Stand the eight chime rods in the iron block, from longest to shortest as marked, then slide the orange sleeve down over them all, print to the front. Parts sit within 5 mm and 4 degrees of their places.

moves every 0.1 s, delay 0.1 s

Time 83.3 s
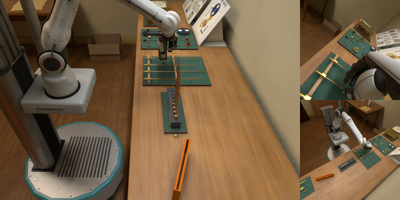C542 R522670528504600499499501600008t521551676i534581678m509581678r486557594l470555585e437556477

hold
hold
hold
R499503500501499500500
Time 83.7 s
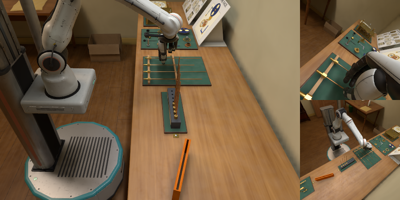C542 R522670528502600499499501600008t521551676i534581678m509581678r486557594l470555585e437557477

R498506500501498500500
R498511499501498500500
R498513499
R498513499500499500500
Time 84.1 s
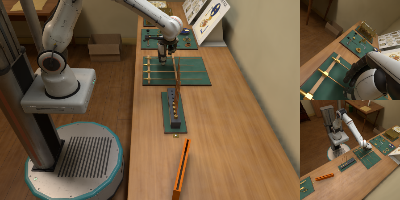C542 R521676528502600500496500600008t521551676i534581678m509581678r486557594l470555585e440558477

R499508499t500502500i500497500m500497500
R500503500t500504500i500495500m500495500
R500500500i500495500m500495500
R500499499t500504500i500495500m500495500
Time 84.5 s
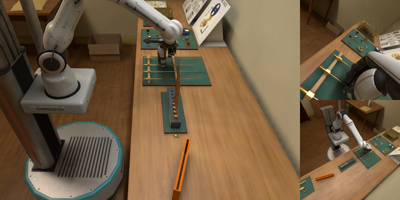C542 R522677528502600500496500600002t521554676i534577678m509577678r486557594l470555585e441559478

Rt500502499i499498499m500499499r500500499
Rt501508497i498497498m500497498r500500496l500501497
Rt501514495i498495497m499495497l501500496
Rr500500496l501501496
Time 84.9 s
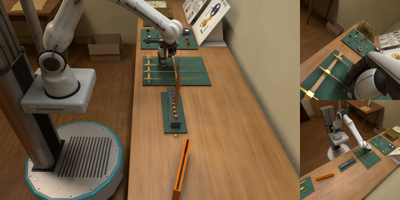C542 R522677528502600500496500600000t521556676i533576678m509576678r486557590l470556581e441559478

Ri499493498m499494497r500500496l501501496
Rr500500496
R499496500r500501496l500501497
R499492499r500501496l500501497
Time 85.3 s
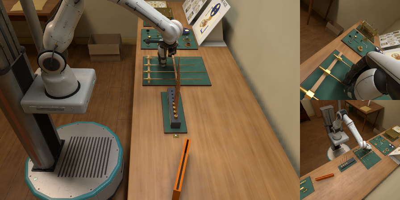C542 R522677528502600500496500600000t521556676i534576678m508576677r486558586l470557577e441559478

R499487498499501499500
R499483497498503497500r500501496l500501497
R499478494496505496500
R499476491493507494500
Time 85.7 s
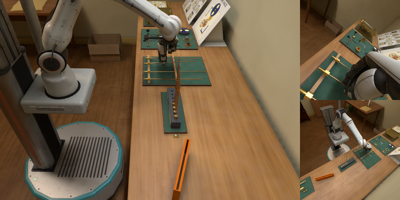C542 R522669526507600495502505600000t521556676i534576678m508576677r486559581l469559573e435555477

R500477488491509492500r499502498l500501499
R500479485490510491500
R501480482489511491500
R502481480488511490500
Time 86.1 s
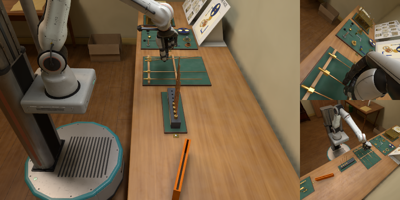C542 R523661518517596478519518596000t521556676i534576678m508576677r485560580l469560573e422550476

R503482477488511490500
R504482475489511490500
R505483474489511490500
R505484473488511490500
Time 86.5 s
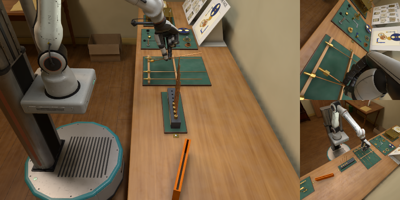C542 R526654508524589462536528589000t521556676i534576678m508576677r485560580l469560573e411547474

R506486471488511490500
R506487471488511490500
R506488470488511491500
R506488469487512491500
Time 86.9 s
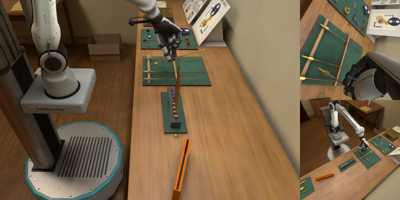C542 R529648495528578444554535576000t521556676i534576678m508576677r485560580l469560573e406546473

R507490469487512490500
R507491469487511490500
R506492469487511490500
R506494469488511490500
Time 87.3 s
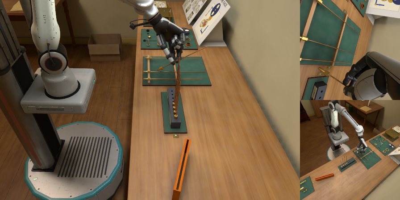C542 R532643478525562425574537556000t521556676i534576678m508576677r485560580l469560573e405546473

R506495470487511490500
R505496470487512490500
R505497471487512490500
R504498472487511490500
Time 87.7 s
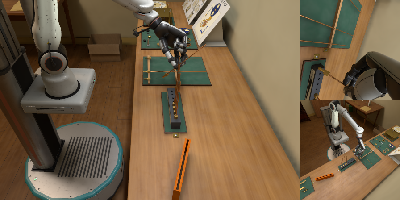C542 R534641465519545413587533536000t521556676i534576678m508576677r485560580l469560573e410547475

R503499474487511490500
R502501475487511491500
R502502477487512491500
R501503478487512490500
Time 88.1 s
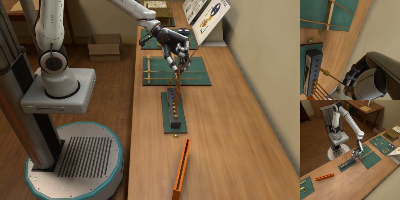C542 R535640455509530405595526517000t521556676i534576678m508576677r485560580l469560573e419549478

R500504481487511490500
R498505482487511491500
R497506485487512491500
R496507488487512491500
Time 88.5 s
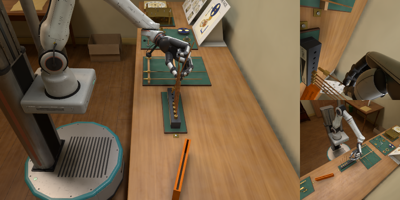C542 R534641448495514401599513497000t521556676i534575678m508576677r485560580l469560573e432555483

R495508491488510492500
R495507493490508493500
R495505495493507495500
R496503497495505497500
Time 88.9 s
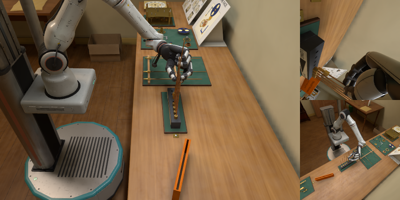C542 R531644445483501402598501483000t521556676i534575678m508576677r485560580l469560573e443562488

R498501498
hold
R499500499499500500500
hold
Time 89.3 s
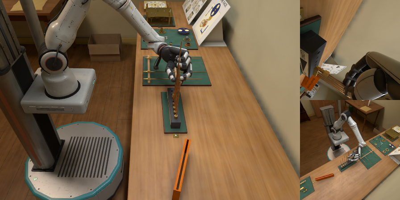C542 R531644445482499402598500482000t521556676i534575678m508576677r485560580l469560573e445563488

hold
R498500499500500499500
R498502500
R498504500501500498500
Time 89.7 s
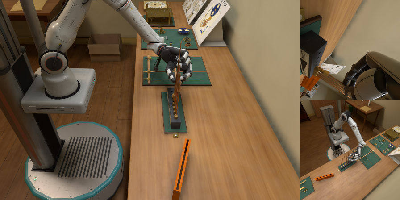C542 R531645445482499402598499482000t521556676i534575678m508576677r485560580l469560573e445564489

R499503500
R498502500
hold
R499499499
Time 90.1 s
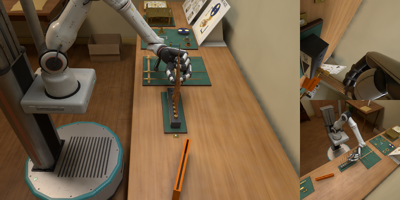C542 R531646445482500402598498482000t521556676i534575678m508576677r485560580l469560573e446564489

hold
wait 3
R499499500
R499500500
R499501500
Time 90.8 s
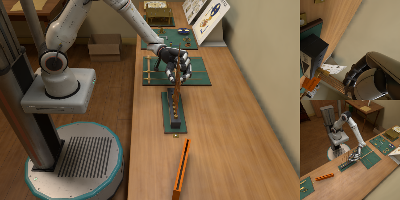C542 R531646445482500402598498482000t521556676i534575678m508576677r485560580l469560573e446564489

R499501499
R499501499
R499502499
R499502499
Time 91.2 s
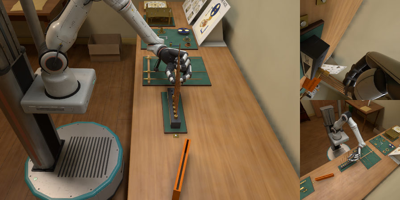C542 R531647445482500402598498482000t521556676i534575678m508576677r485560580l469560573e446565489

R499503499
R499504499
R499504500
R499504500
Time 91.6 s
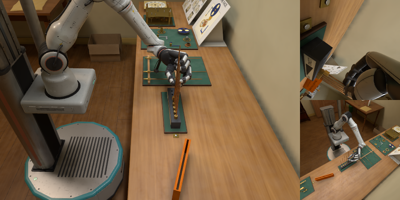C542 R531649446482500402598498482000t521556676i534575678m508576677r485560580l469560573e448566490

R498504499
R498504499
R499504499t500512496i498493497r500501499
R499504499
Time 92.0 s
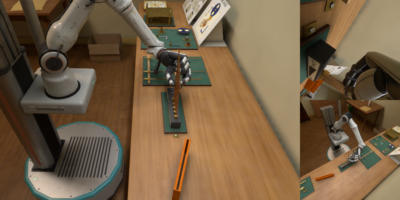C542 R531651446482500402598498482000t521556676i534575678m508576677r485561580l469560573e449567490

R499502499
hold
hold
R499500499501500499500
hold
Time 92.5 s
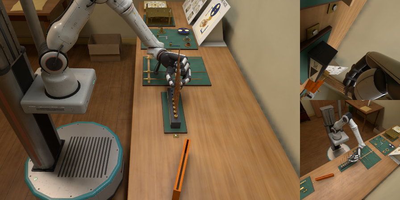C542 R531652446482501402598498482000t521556676i533575677m508576677r486561579l469560573e449567490

R499500499
R499501499
hold
hold
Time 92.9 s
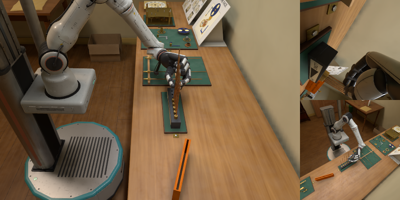C542 R531653445482501402598497482000t520556676i533575677m508576677r486561579l469560573e449568490

hold
R498501499t501506498i499497499m500497499
Rt501500500i500499500m500499500
R499501499t500499500i500501500m500501500
R499500500t500499500i500502500m500502500
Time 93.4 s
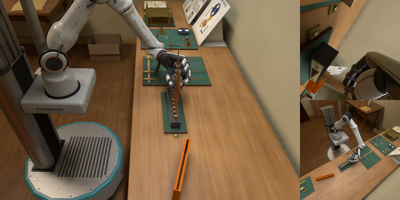C542 R531653445482501402598497482001t520554676i533576678m509576678r486561579l469560573e449568490

R500497502t500498500i500503500m500503500
R500493505t500501500i500499500m500500499
R501490510501500501500t501499500i500503500m500503500r500498503l501498503
R501487515502498502500r500499505l500498504
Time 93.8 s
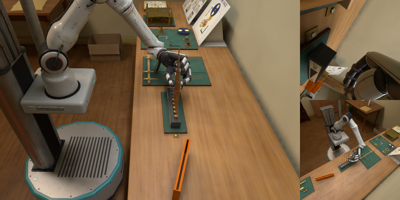C542 R532651449482502402598499482004t520553676i533578678m509579677r486559581l469558574e448567491

R501487518505495503500r500496507l501497508
R500487518507493505500t501499501i501502501r500498508l500499505
R499489516509492507500m500501500r500499506l500501504
R498492514510490508500i500501500r500501505l501500502
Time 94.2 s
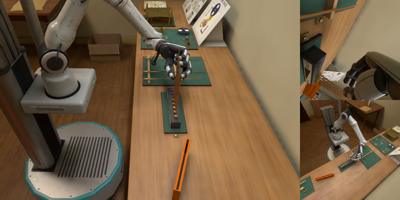C542 R532647456491509401599507492008t521552677i534581678m509581678r486557590l469557581e439560490

R497494513511489509500r500500503l501500502
R495494513512488509500r500500503
R495495514513488509500l500499502
R495496514513489509500r500500501
